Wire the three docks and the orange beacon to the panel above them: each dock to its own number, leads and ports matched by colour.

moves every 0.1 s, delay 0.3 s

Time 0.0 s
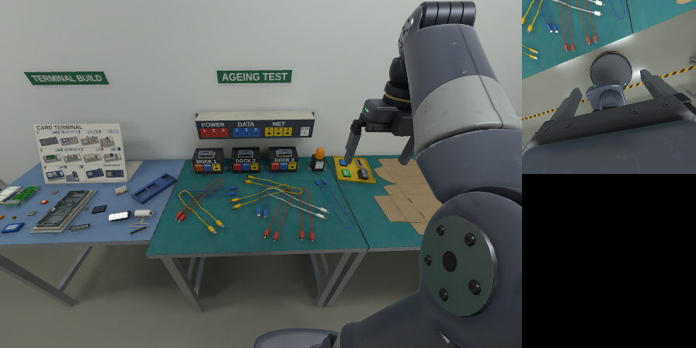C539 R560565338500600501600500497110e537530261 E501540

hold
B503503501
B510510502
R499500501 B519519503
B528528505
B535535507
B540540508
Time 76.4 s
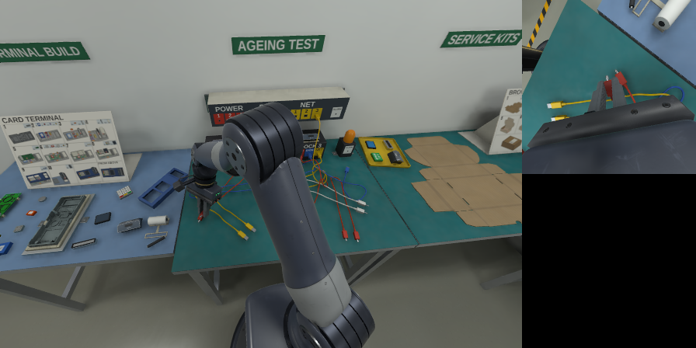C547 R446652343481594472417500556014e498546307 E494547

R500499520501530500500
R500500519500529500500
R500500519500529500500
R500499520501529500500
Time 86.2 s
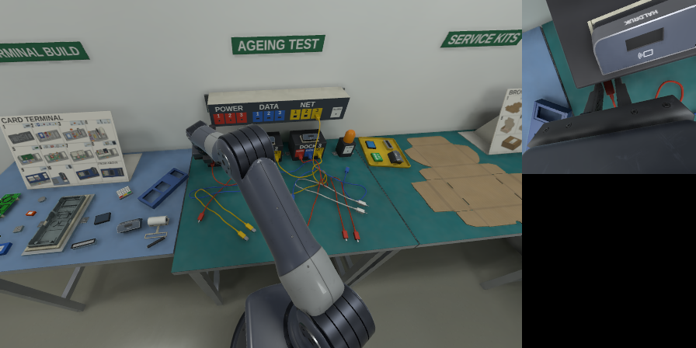C547 R442653410496593537600500510022e490566325 E494547

R505480467500502500500
R514483467500510500500
R523491472500519500500
R529497482499525500500
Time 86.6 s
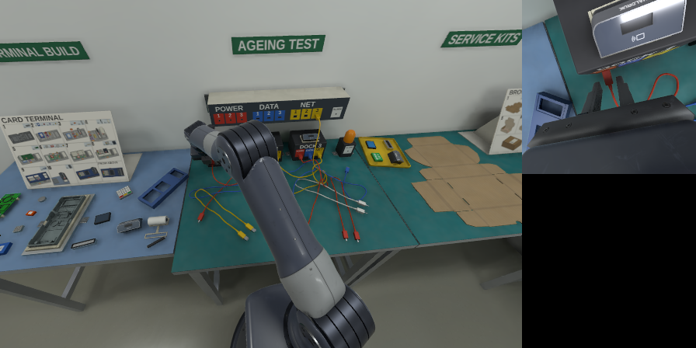C547 R443649404496592538599500510029e491560320 E494547

R531500491499528500500
R532501496499529500500
R533501496499530500500
R533501496499530500500
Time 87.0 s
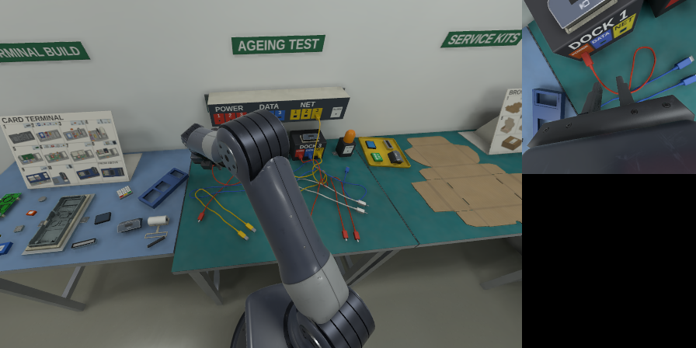C547 R451645393505592538599500486029e494551313 E494547

R532502496499530500500
R531502496500529500500
R531501496500529500500
R532501496499530501500
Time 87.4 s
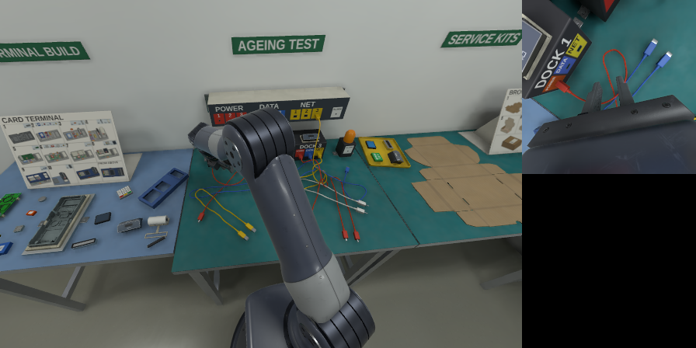C547 R465646391520593531583500445029e497551314 E494547

R531502496499529501500
R529508496500526500500
R524514496500522500500
R514515497500513500500
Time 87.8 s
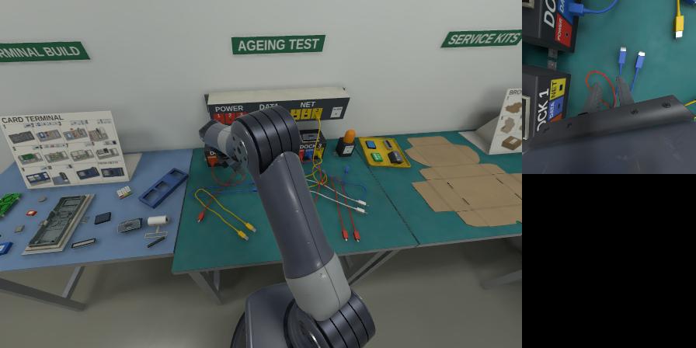C547 R478647390530594518552500414029e500552317 E494547

R506512498
R502507499
R501503500500500501500
hold
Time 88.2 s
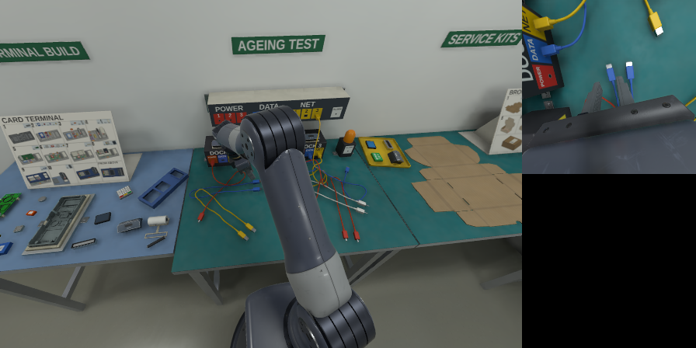C547 R487652389534594507522500403029e502554321 E494547

R500500499
hold
hold
hold
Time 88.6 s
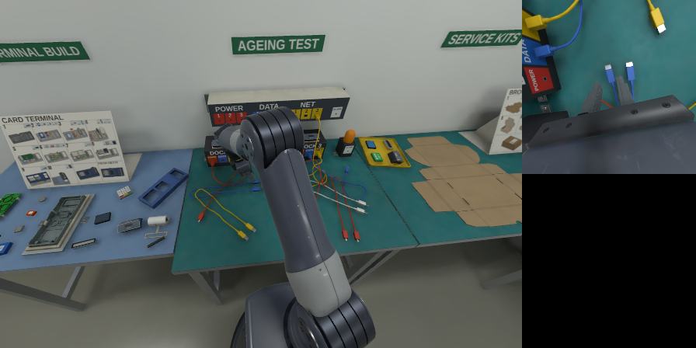C547 R488654389533594507522500402029e502555322 E494547

R504503499501501500500
R507507498
R509513498500501500500
R508517499500501500500
R505515499500501500500
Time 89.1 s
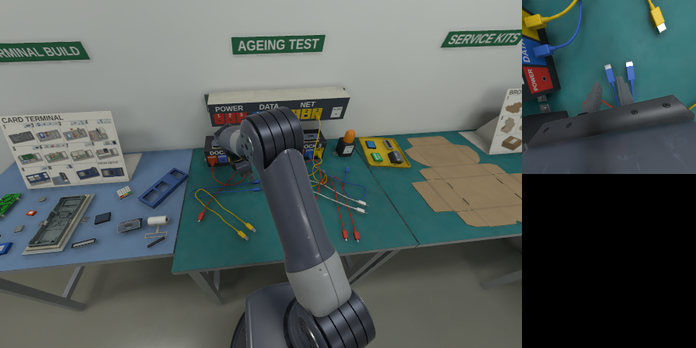C547 R488655389533594507521500402029e502555322 E494547

R503511499
R501505499
R501502499
R501502499500500500471
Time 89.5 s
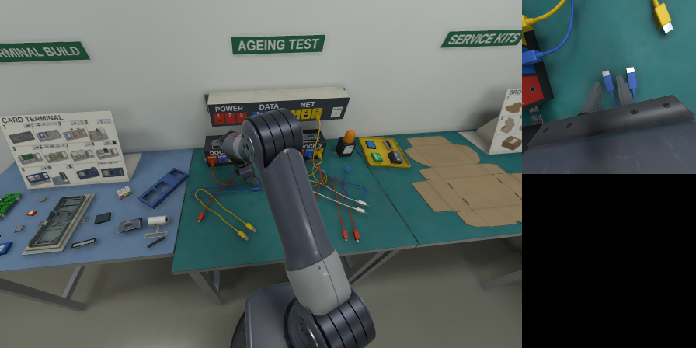C547 R491661388534594507520500402029e502557324 E494547

hold
hold
hold
hold
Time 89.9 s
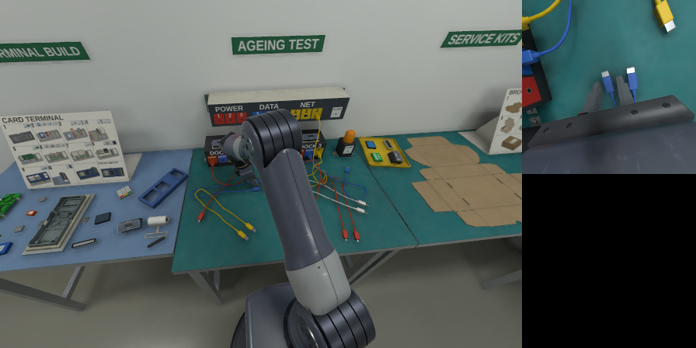C547 R491662389534594508520501402026e502557324 E494547

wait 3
R501496498
R501489498499499500500
R497476500500495500500
R492469501500491500500
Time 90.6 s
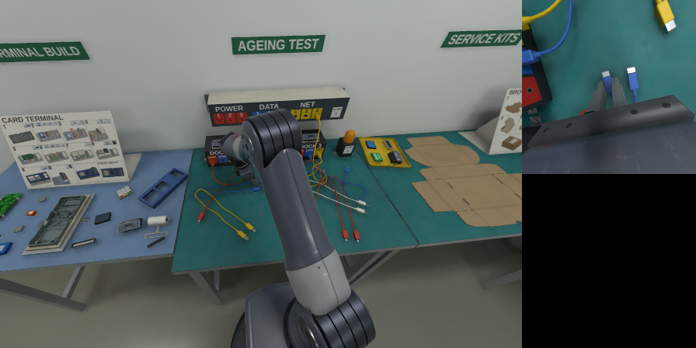C547 R491662389534594508520501402014e502557324 E494547

R485477501500483500500
R480490502500475500500
R478498502500472500500
R478499503500472500500
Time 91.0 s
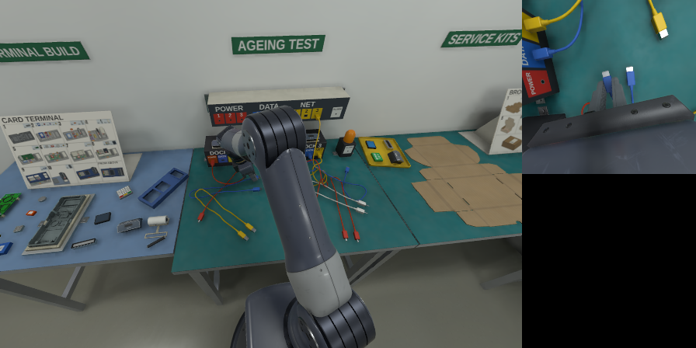C547 R489654388533594509527500404014e503554321 E494547

R477499503500471500500
R477500502500471501500
R477500502500472501500
R477499503500472500500
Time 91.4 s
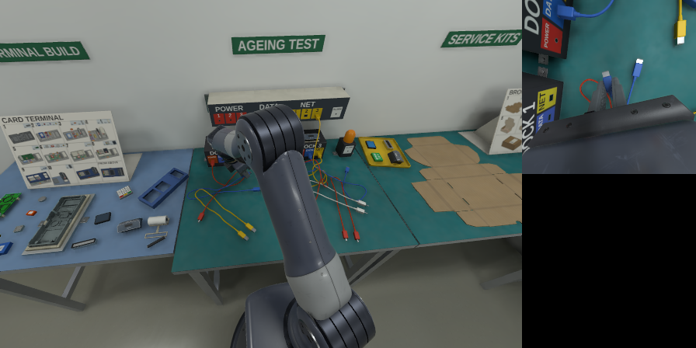C547 R480652390528594521561500421014e501551317 E494547

R477499502500472500500
R477500502500471501500
R477500502500471501500
R477500504500472500500
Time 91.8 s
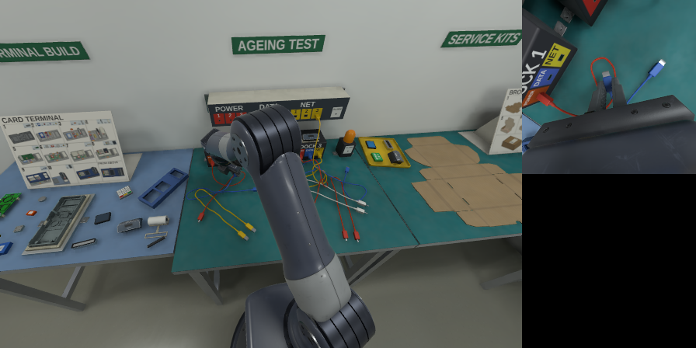C547 R470652391517594531588500453014e499551315 E494547

R480501512500477500500
R485503520500483500500
R492503520500491501500
R497502514500497501500
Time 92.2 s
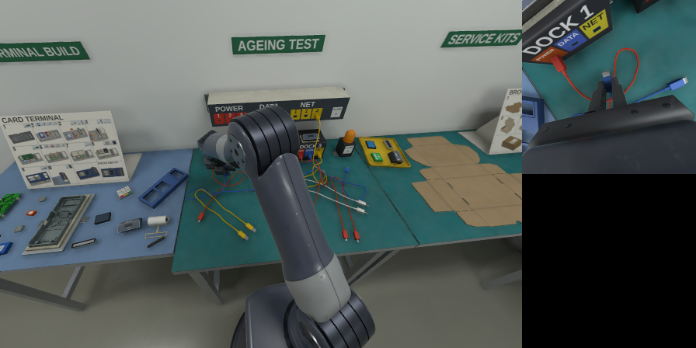C547 R459652392502594535600500494014e498551314 E494547

R500500507
R501500502
R501498501
hold
